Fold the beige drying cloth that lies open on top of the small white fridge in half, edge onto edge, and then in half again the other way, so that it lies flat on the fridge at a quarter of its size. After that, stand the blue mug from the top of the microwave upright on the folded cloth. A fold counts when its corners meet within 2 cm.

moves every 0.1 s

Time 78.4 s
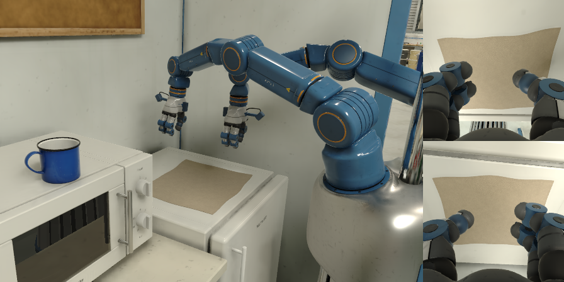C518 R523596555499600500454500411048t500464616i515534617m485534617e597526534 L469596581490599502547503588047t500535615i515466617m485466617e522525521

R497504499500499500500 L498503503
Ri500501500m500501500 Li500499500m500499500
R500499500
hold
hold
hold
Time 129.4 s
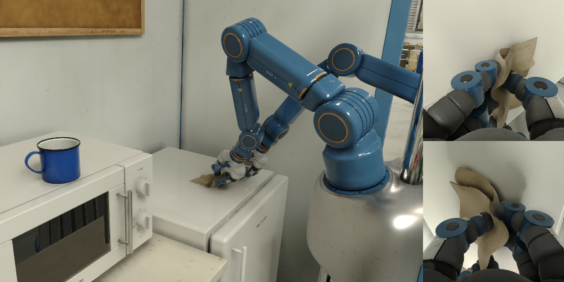C518 R534633578457585530565552445000t500489613i516510615m484510616e601527541 L514633556464585538435448555000t500519615i517500616m483501615e521514513

R512510490e511502513 L510508491e491511498
R508506493 L507506494
hold
L501501498
hold
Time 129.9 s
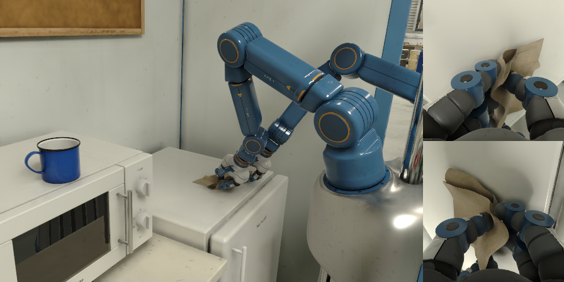C518 R537636576457585530565552445000t500489613i516510615m484510616e605528545 L517636553464585538435448555000t500519615i517500616m483501615e518517513

hold
R501500501 L501499501
R505501502 L505500502
R509501504 L509501504
R512501506 L512501505
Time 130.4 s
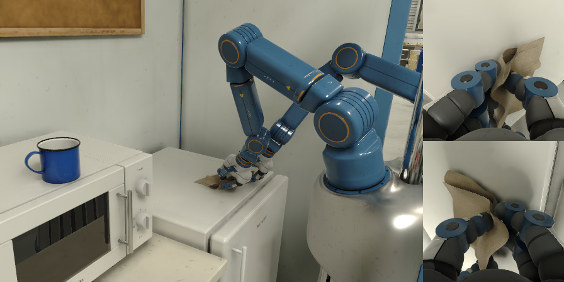C518 R540636577457585530565552445000t500489613i516510615m484510616e607528547 L520637554464585538435448555000t500519615i517500616m483501615e519518514

R512501506 L512501506
R511501505 L511502505
R510501504 L509501504
R506501502 L506500502
hold
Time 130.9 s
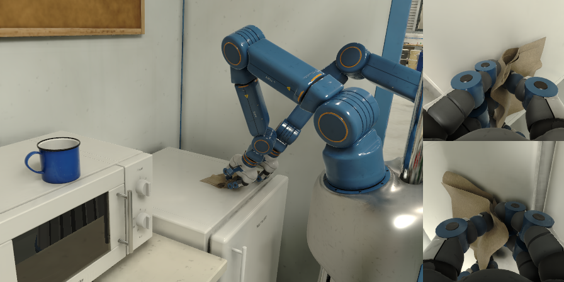C518 R544637579457585530565552445000t500489613i516510615m484510616e612528552 L524637557464585538435448555000t500519615i517500616m483501615e521519518

hold
hold
R500498500t500503499i499498499m501497498 L500499500t500493496i499503498m502502498
R501497500t500495501i499506501m501505500 L500497500t500499498i499492502m502491503
R500496500t500486503i499514503m501514502 L500496500t500507500i499481502m502479504
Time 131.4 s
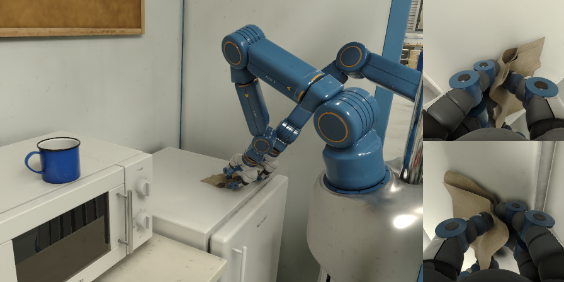C518 R544637579457585530565552445000t500488613i516511615m484511616e612528552 L524637557464585538435448555000t500519615i516499616m483500615e521519518

R500496500t500483503i499516503m500515502 L500496500t500509501i499475501m502473502
R500496499t500486502i500513502m500514502 L500497500t500510502i499477501m501475501
Rm500508501 L500498500t500506501m500484500
R500499500m500504500 Lm500491500
L500499499t500501500i500496500
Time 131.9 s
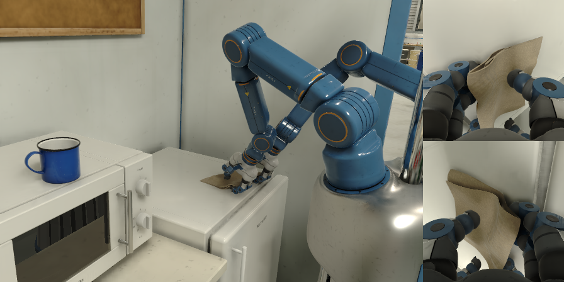C518 R544635580457585530565552445033t500472616i515527618m485526618e612526551 L524635557464585538435448555032t500529616i515474617m485474617e522518517

hold
R501500498 L501499499
R505500495497500497500 L504499496498500497500
R510502490494500494500 L508498493495500495500
R510499489494500493500e451487440 L509497491494500494500
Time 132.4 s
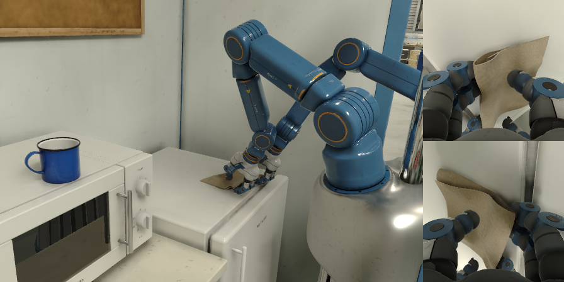C518 R547636577462589525568545442034t500471616i515527618m485527617e607523545 L527635555468589534433454558033t500529616i515473617m485473617e522516516

R509493491493500492500e443498423 L510495490493500492500
R507485492493500492500e458504435 L510494489492500491500
R508483493492500491500e478504459 L508489491492500492500
R506478498492500491500 L505481496492500492500
R503474500493500491500 L503477498492500492500
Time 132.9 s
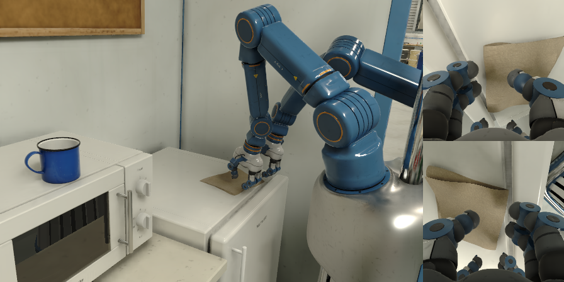C518 R550628574475596513573527438034t500471616i515527618m485527617e589523516 L530630551482596522427472562033t500529616i515473617m485473617e529505515

R500475501494500492500 L499476502494500494500e529474499
R498481504495500494500 L496480505496499495500e504487489
R497485508496500496500 L495485505496499496500e484497482
R496487509496500496500 L494488503496500496500e481501481
R497486508496500496500 L495487504496501496500e484501483
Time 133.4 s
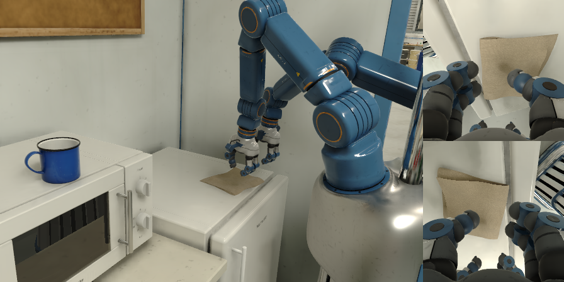C518 R549617577488599504576512436034t500471616i515527618m485527617e589525516 L528619553492599513425485564033t500529616i515473617m485473617e531498508

R496484511496500496500 L493485507496501495500e483503485
R492481521495500495500e503519522 L483483516495500495500e480508487
R489482526495500494500 L475483523495500494500e480514492
R491487522496500495500 L474485524495500494500
R495490514497500498500 L478486521496500496500
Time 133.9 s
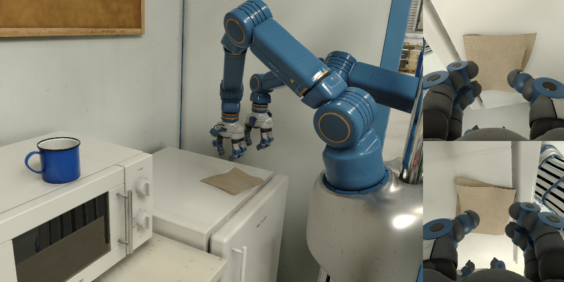C518 R544608588497600496576500435034t500471616i515527618m485527617e591535528 L517610563502600505424499565033t500529616i515473617m485473617e522503503

L485489515498500497500
R500498500500500500500 L490493509499500498500
L494497504
hold
hold
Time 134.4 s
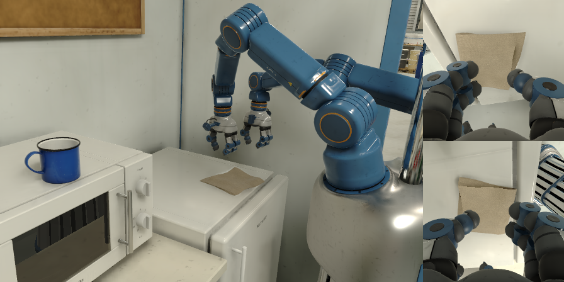C518 R544608588498600495576499435034t500471616i515527618m485527617e592537531 L513608567505600503424501565033t500529616i515473617m485473617e520507504

hold
hold
L498505498503500498500
L495511496507501494500
L493517494510501491500
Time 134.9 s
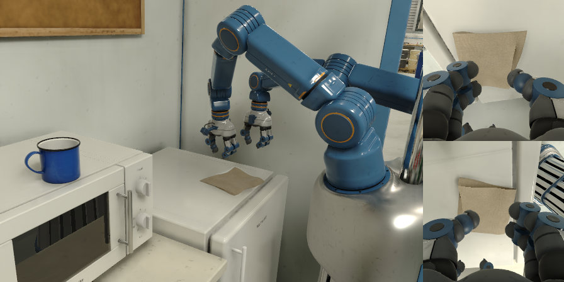C518 R544608588497600495576499435034t500471616i515527618m485527617e592537531 L512611566510599510424501565033t500529616i515473617m485473617e517508501

L492521493512500489500e473522476
L491522493513500488500e468531470
L491522493513501488500e468537466
L491522493514501488500e470543464
L491523494514500488500e473550462
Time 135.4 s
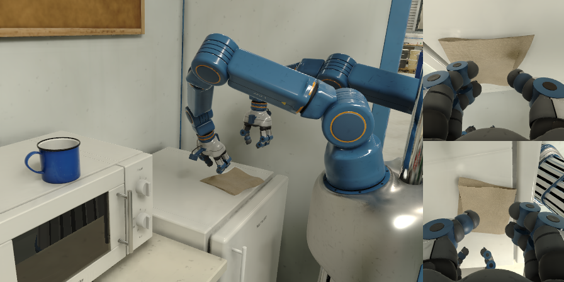C518 R544608588497600495576499435034t500471616i515527618m485527617e592537531 L507623562531589534425501566033t500529616i515473617m485473617e502525485

L493525495511500490500e480550469
L496527497508500493500e487548477
L499523500e493537487
L501517501502500499500
R500499500 L502509501
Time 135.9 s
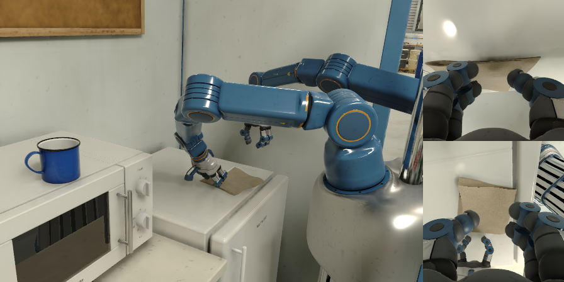C518 R544608588497600496576499435034t500471616i515527618m485527617e592537531 L506635561538582543425500567033t500529616i515473617m485473617e496547474

L501503500
hold
hold
R507501495499507500500 L500489499497504505500
R515501490498516501500 L500478499494509511500
R521500485497522502500 L501472502493515516500
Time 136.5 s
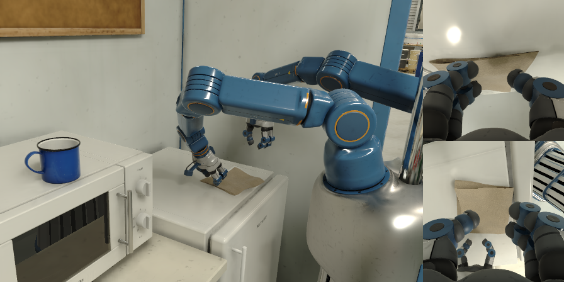C518 R547608587496600494568498427034t500471616i515527618m485527617e591533528 L505631561534586537430497571033t500529616i515473617m485473617e497541478

R526502482495527501500 L504472505493520518500
R527503481495529501500 L508477512493524516500
R526503481495529501500 L512485518494527513500
R521503483496529501500 L515493523496528510500
R514505487497530501500 L518498526496529507500
